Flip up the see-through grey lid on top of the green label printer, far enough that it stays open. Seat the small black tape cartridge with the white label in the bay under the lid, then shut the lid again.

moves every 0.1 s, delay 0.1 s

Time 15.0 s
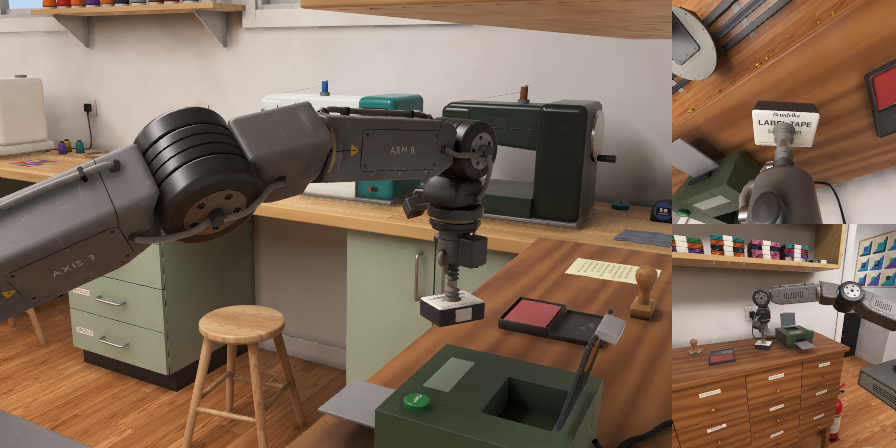C514 R536573462500600500575500567000e465524411

hold
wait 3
R500501500
hold
hold
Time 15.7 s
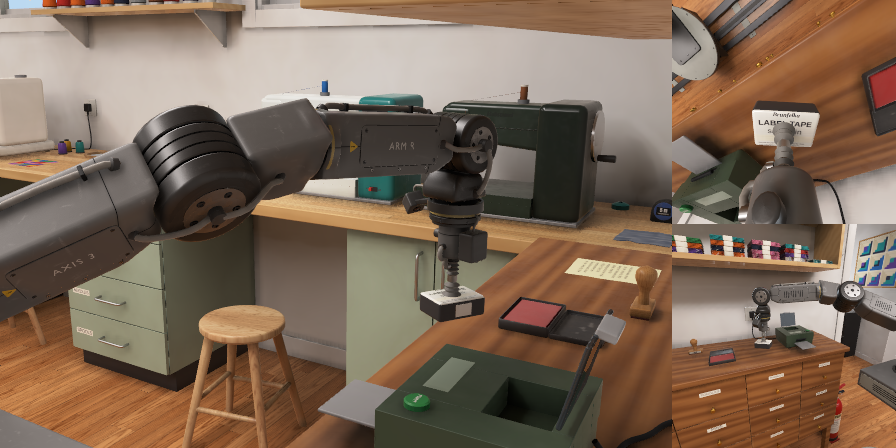C514 R536572463500600500575500567000e465524412

hold
R500494495500498500500e502499495
R501488489500496500500
R502481478500492500500
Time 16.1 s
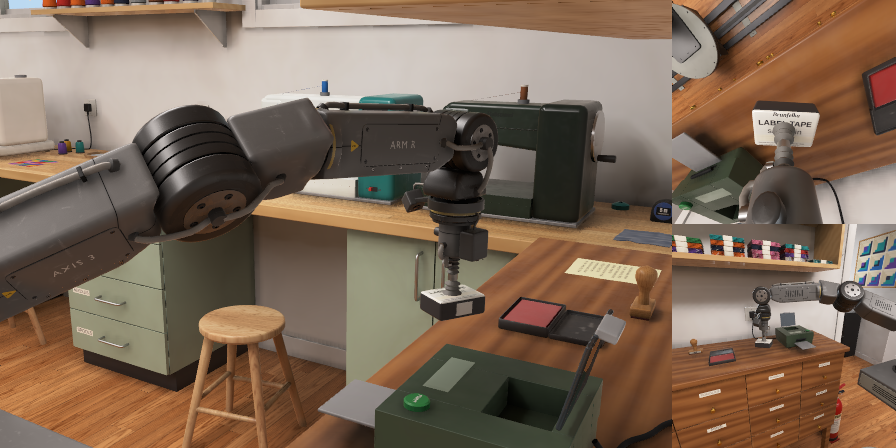C514 R537570460500600500573500569000e466523409

R503476468500489500500
R504482458500488501500
R504492452500488501500
R504498451500488500500
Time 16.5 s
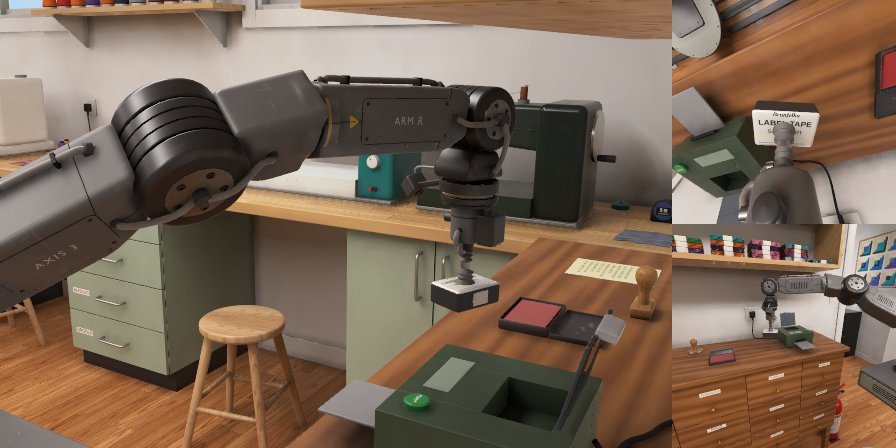C514 R538563446500600500561500579000e464517401

R504499451500488500500
R505500451500489501500e496495466
R505500450500489501500e496497467
R504500450500489500500
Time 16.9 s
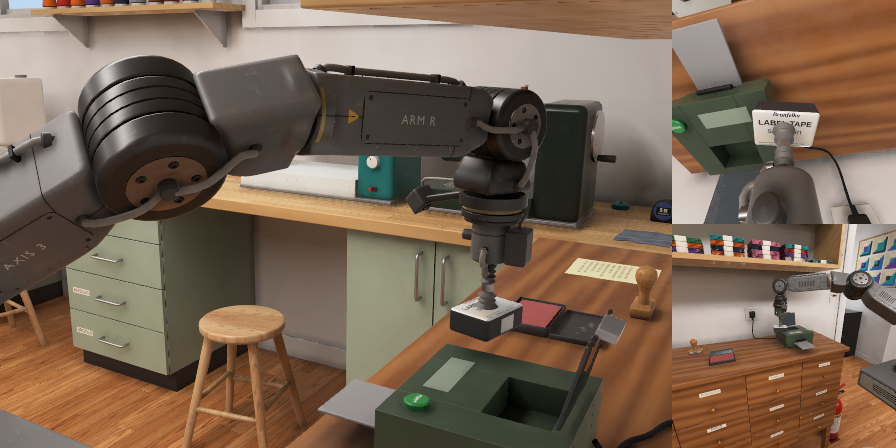C514 R540563424499600500546500589000e462512386

R504499452500489500500
R505499453500489501500
R504500456500490501500
R503500466500493500500
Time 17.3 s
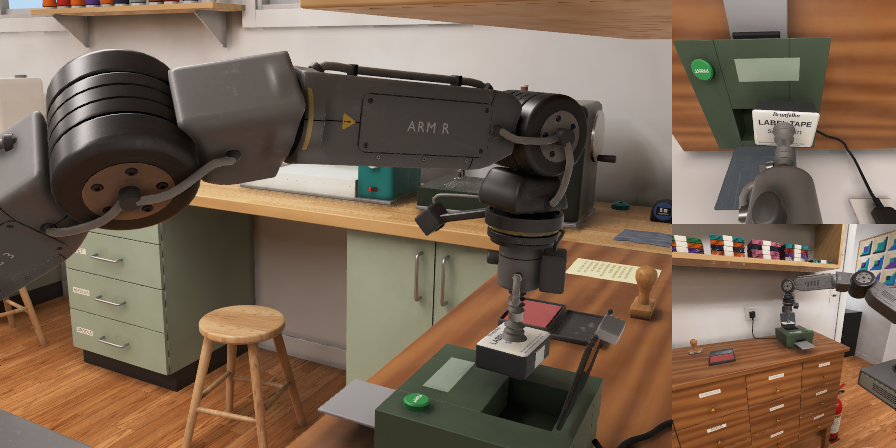C514 R541562403499600501530500595000e460511374

R502500479500495499500
R501500491
hold
hold
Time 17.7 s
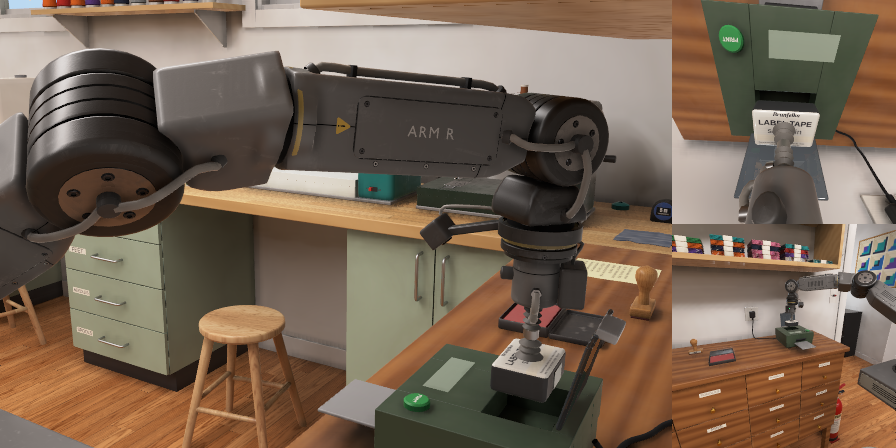C514 R542562394499600501524499597000e459511369

R500500500
R500501500
R501506499
R502512499
R502517499
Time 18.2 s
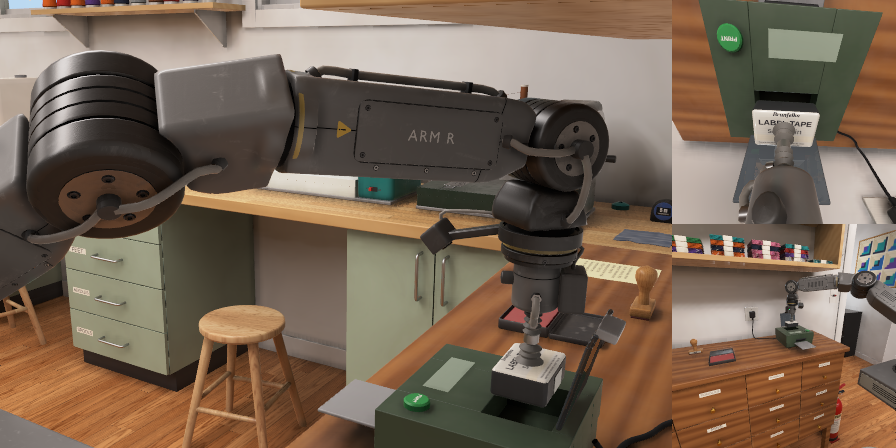C514 R542564394499600501525500597000e459511369

R501519500e503508494
R500518500
R500517500
R500512500
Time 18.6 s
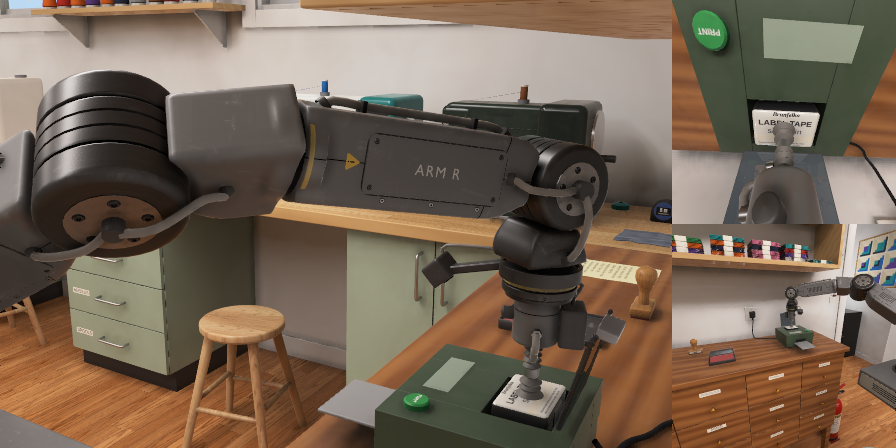C514 R542572394499600501525500597000e460514367

R500508500500500500530
R500504500
hold
hold
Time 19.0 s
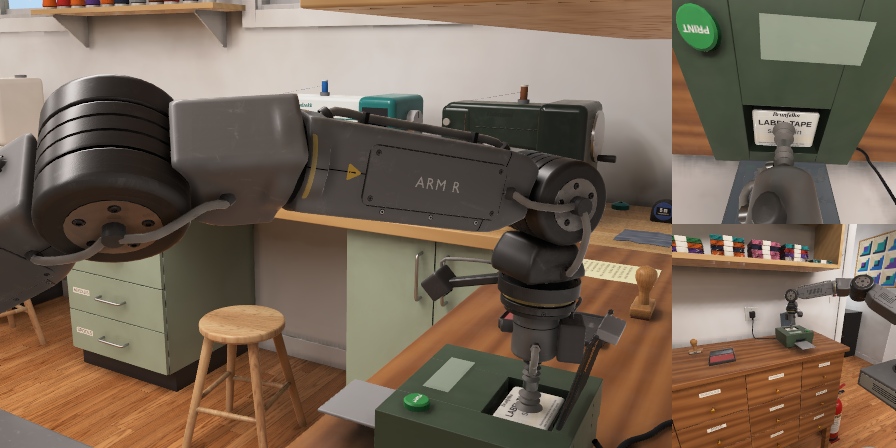C514 R543575394499600501525500597040e461515366

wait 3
R500501500
hold
hold
R500493501
R501485504
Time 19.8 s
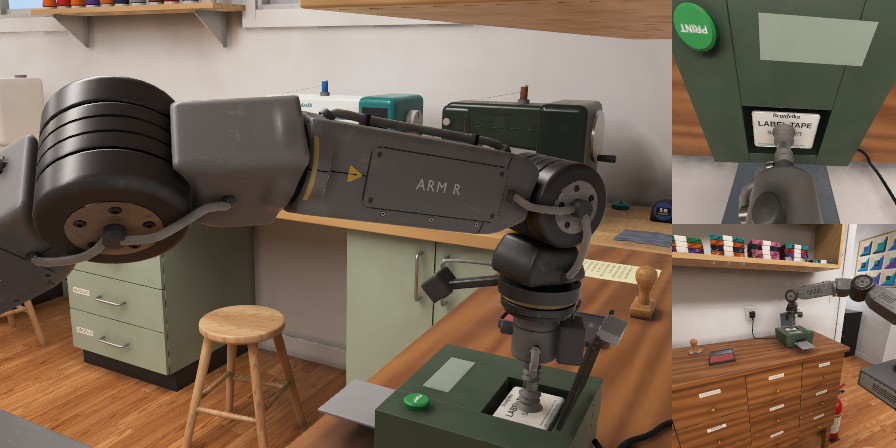C514 R542575394499600501525500597040e461515366

R504477508499502497500
R509474511497505493500
R513479513496508490500
R517485515495510488500
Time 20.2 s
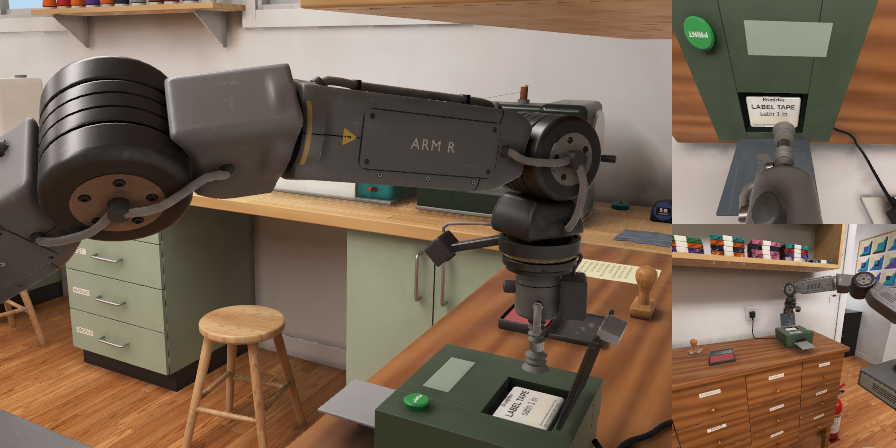C514 R545565398506600498530501595040e460512370

R519489516494511487500
R519489515494511486500
R522488511494510485500
R526488505494509486500
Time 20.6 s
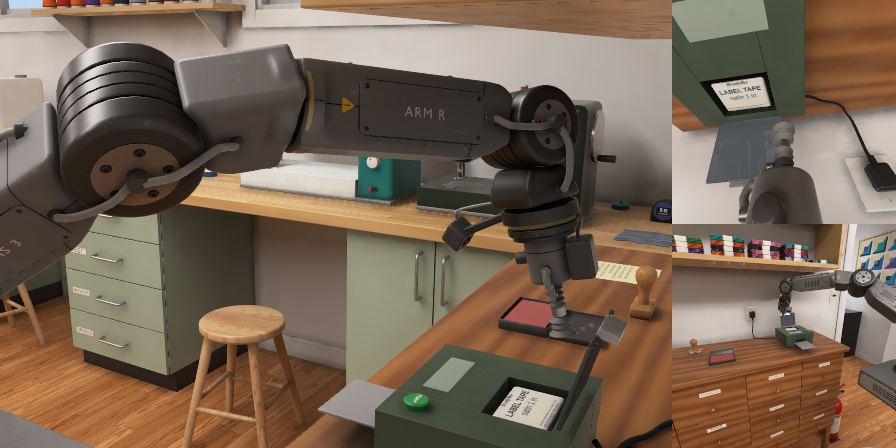C514 R554560404524596486545501589040e460510379

R531490495495506489500
R532490485495502491500
R521492478496501494500
R506495477498500496500
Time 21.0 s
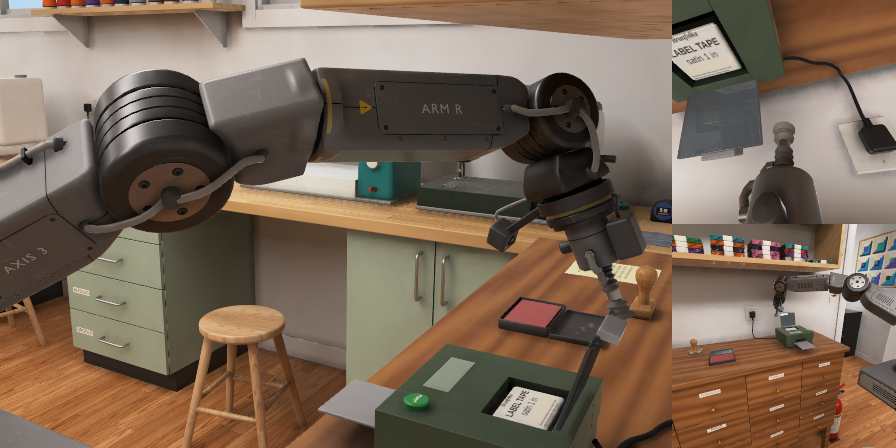C514 R566555401537590477552501586040e464515386

R493496480e490486479
R483497488
R478498501
R476499511
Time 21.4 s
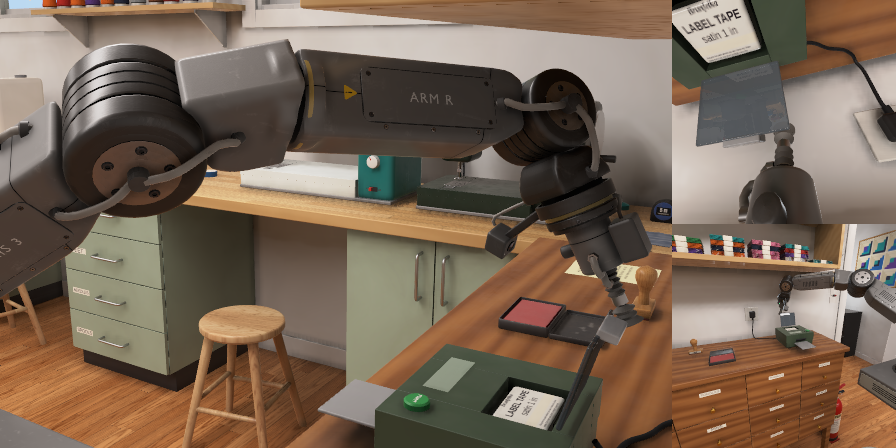C514 R562554394540588476552500586040e460510380

R476503514
R477507514501500501500
R479511512503500506500
R482515511506500511500
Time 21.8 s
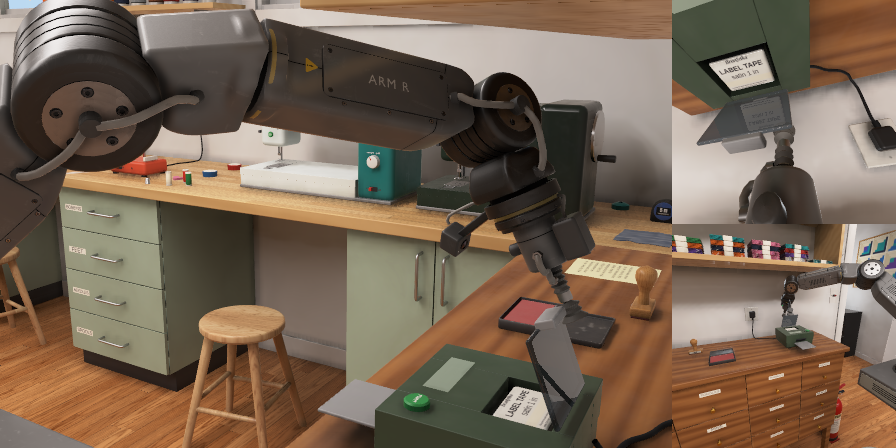C514 R552556400539589477552500586040e453501378

R486519509508500514500
R488521507509500515500
R491522504509500516500
R493522503509500516500
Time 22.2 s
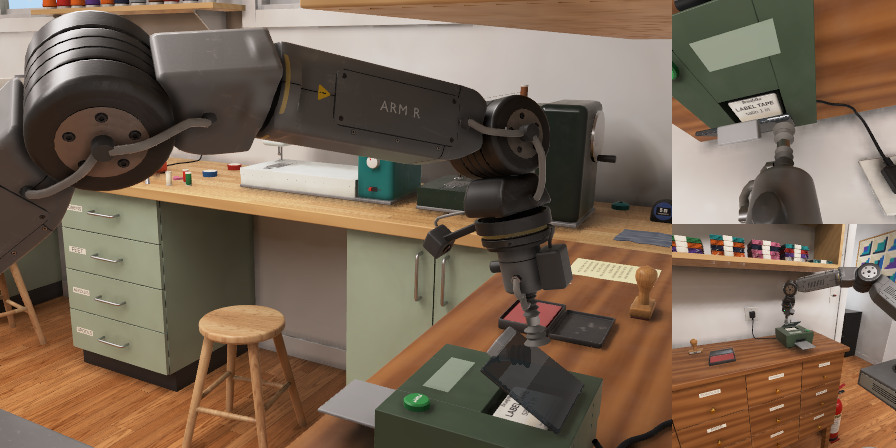C514 R546564404519597488551500586040e456504376

R491519505508500514500e512521493
R489515505507500511500
R492513503504500506500
R497513502
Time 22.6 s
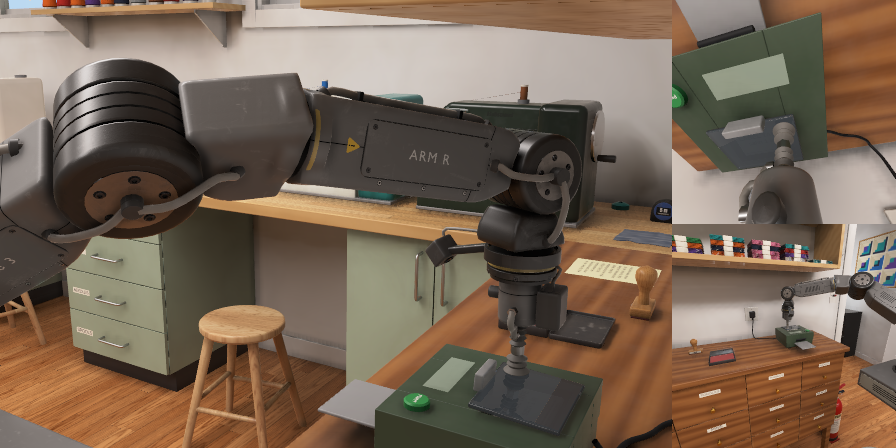C514 R542572405500600500552500586040e461513373

R499513501
R500512500
R499511500
hold
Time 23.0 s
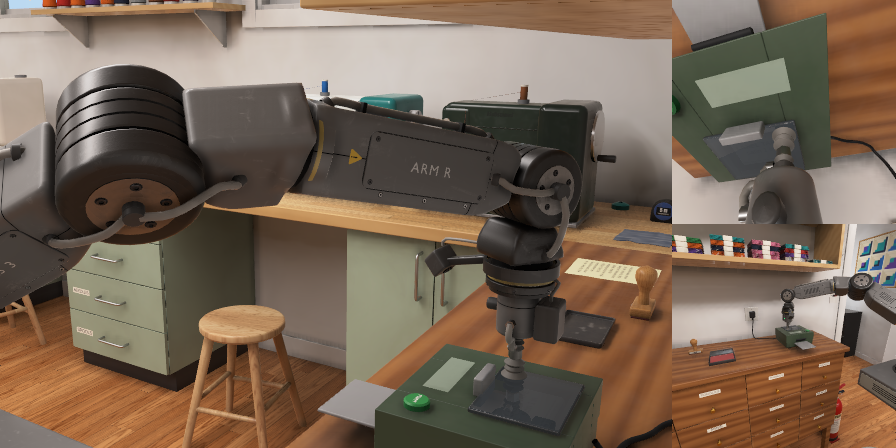C514 R542574405500600500551500586040e461514373

hold
R499503501
R499495501
R498480502
R495469505
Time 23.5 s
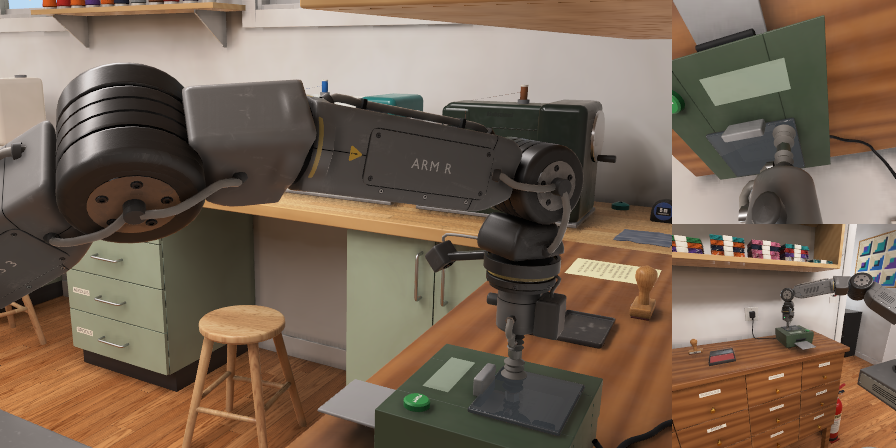C514 R542572405499600500551500586040e461513373

R486468513
R477474522
R472479526e484479502
R473483526
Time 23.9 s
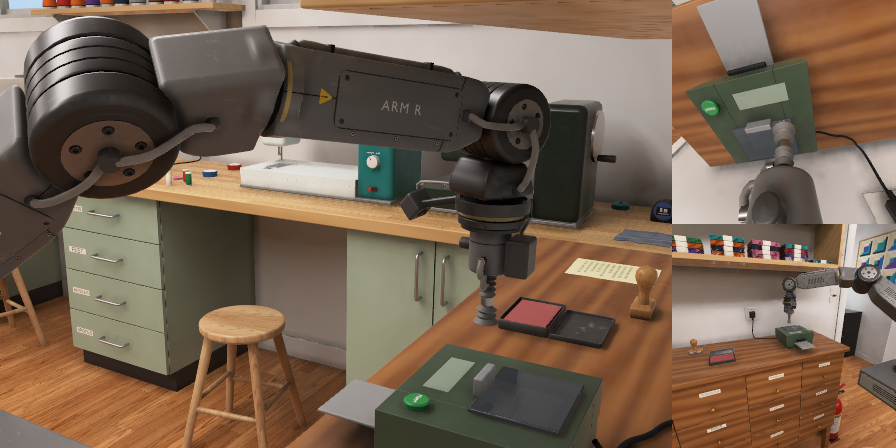C514 R534559413500600500551500586040e456505375

R480488519
R487493512
R494497505
hold
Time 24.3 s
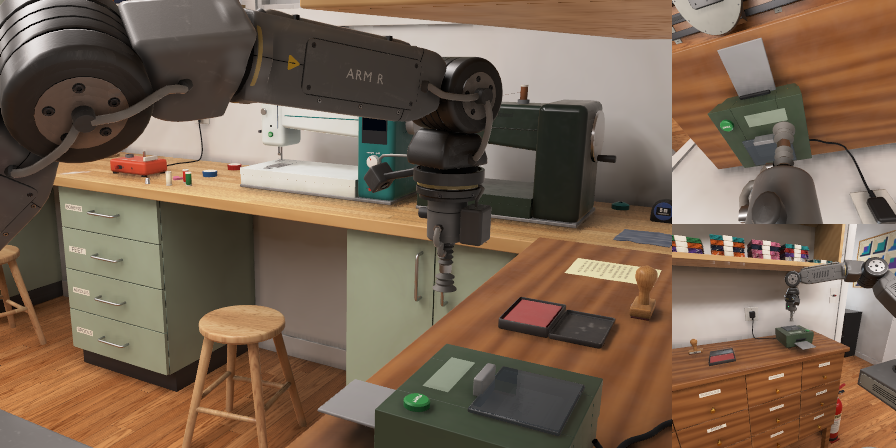C514 R526555420500600500551500586040e451499377

hold
R500501500
hold
hold
